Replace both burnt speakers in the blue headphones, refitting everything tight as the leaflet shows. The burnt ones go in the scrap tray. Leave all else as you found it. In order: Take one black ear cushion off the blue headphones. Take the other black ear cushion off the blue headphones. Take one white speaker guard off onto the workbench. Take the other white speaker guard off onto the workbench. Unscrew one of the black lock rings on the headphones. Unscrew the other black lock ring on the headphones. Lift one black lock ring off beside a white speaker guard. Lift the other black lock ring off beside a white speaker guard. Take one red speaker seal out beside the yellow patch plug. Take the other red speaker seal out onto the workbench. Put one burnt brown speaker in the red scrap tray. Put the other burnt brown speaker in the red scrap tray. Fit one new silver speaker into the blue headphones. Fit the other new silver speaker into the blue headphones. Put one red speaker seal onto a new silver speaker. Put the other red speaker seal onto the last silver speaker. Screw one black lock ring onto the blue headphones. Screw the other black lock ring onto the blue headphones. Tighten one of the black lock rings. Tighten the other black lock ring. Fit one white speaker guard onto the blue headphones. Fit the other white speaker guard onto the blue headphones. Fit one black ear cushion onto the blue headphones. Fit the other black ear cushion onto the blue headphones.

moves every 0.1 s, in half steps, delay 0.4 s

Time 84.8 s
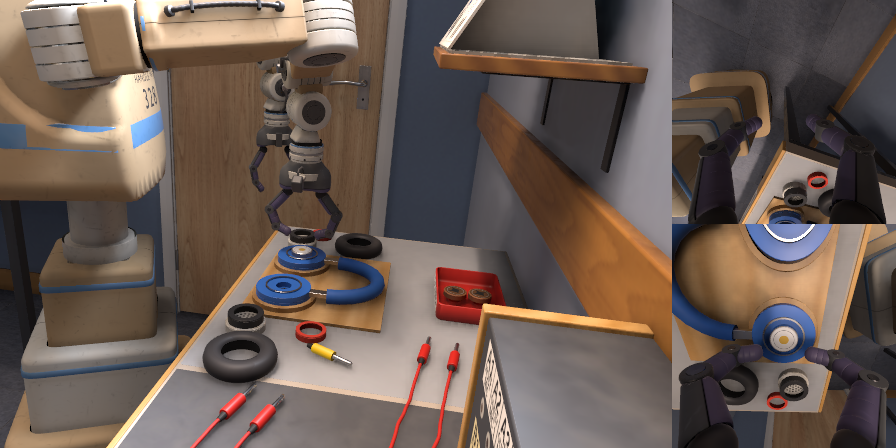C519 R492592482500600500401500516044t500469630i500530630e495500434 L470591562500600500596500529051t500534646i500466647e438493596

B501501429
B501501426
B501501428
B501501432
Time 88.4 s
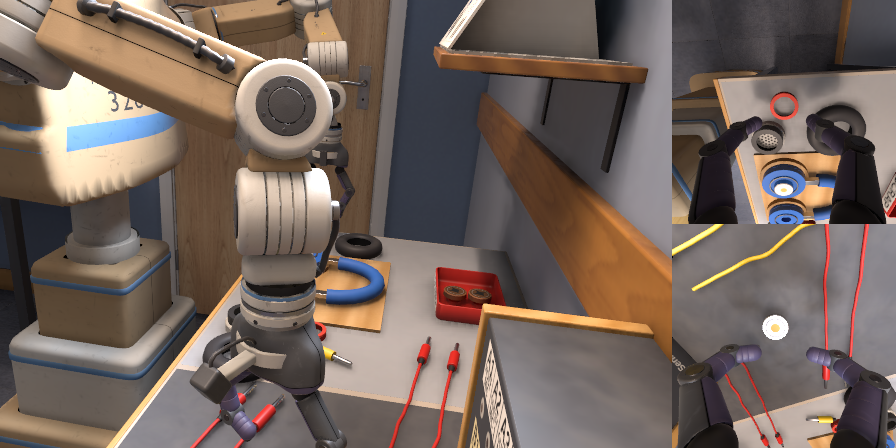C519 R493593346500600501418499558047t500468630i500532630e444501357 L500591523500600500599500484051t500534646i500466647e486493567

hold
hold
hold
R496496504
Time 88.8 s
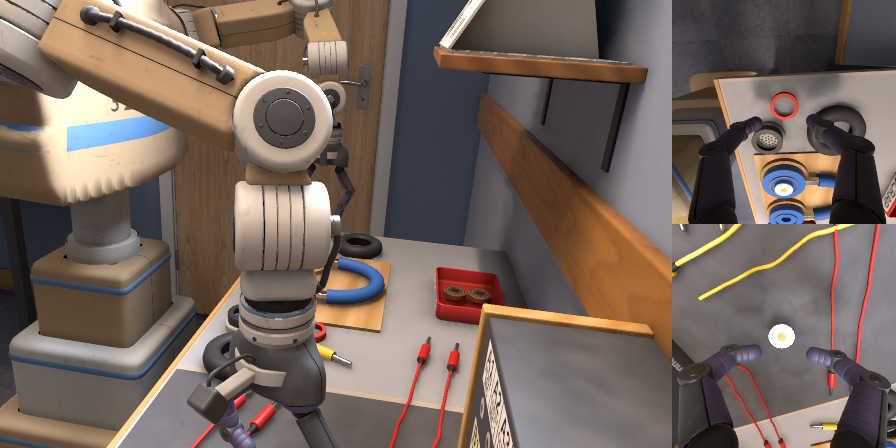C519 R494594344500600500418500558047t500468630i500532630e444502357 L500591523500600500599500484051t500534646i500466647e486493567

hold
R496496504
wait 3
R501518501
R504540501
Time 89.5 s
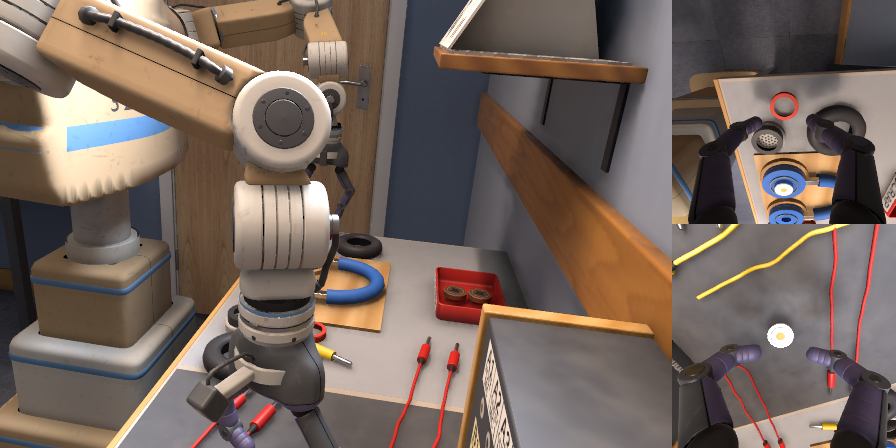C519 R494594345500600500418500558047t500468630i500532630e444502357 L500591523500600500599500484051t500534646i500466647e486493567

R501548501e516548515
R499542501e514546511
R497524500e510530510
hold
hold
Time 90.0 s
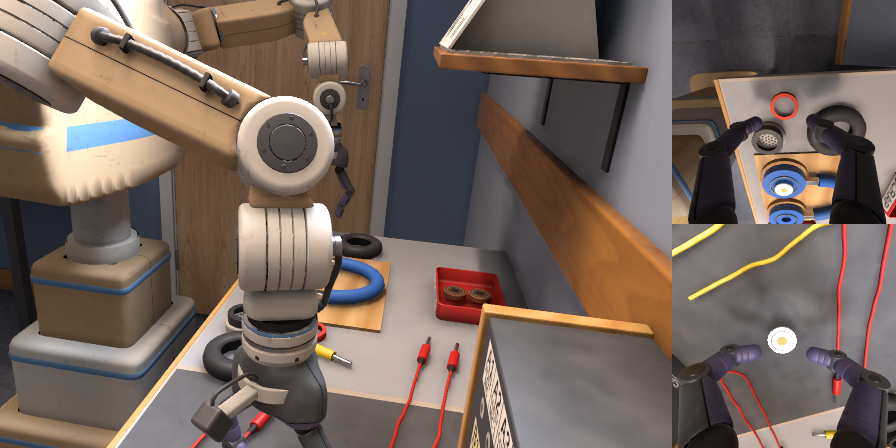C519 R494600345500600500418499558047t500468630i500532630e446505358 L500591523500600500599500484051t500534646i500466647e486493567

Rt500505500i500494500
Rt500511500i500488500
Rt500507500i500488500
Rt500504500i500495500
Rt500499499i500498499
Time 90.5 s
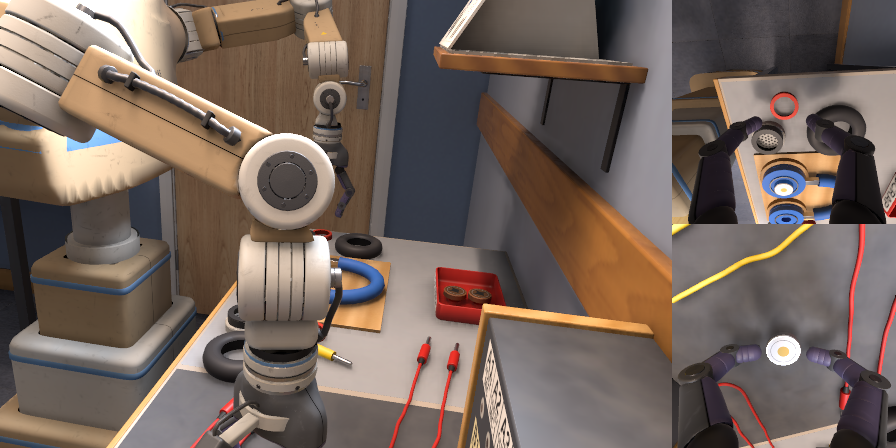C519 R495605344500600500418500558047t500468630i500532630e447511359 L500591523500600500599500484051t500534646i500466647e486493567

Rt500501498i500496497
hold
Rt500504499i500495498
Ri500495499
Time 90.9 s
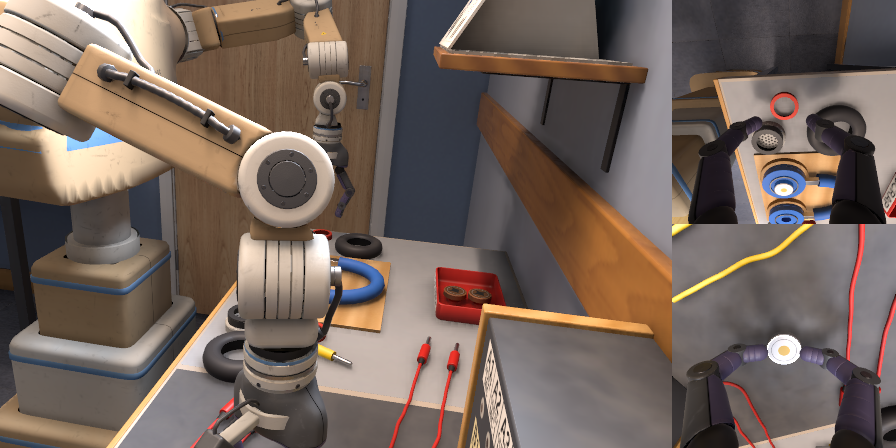C519 R495605344500600500418500558033t500475631i500524631e447511359 L500591523500600500599500484051t500534646i500466647e486493567

Rt500505499i500494499
Ri500493498
Rt500506498i500491497
R496496504
R496486504
R497456503
R497426509
R493428540500496500500
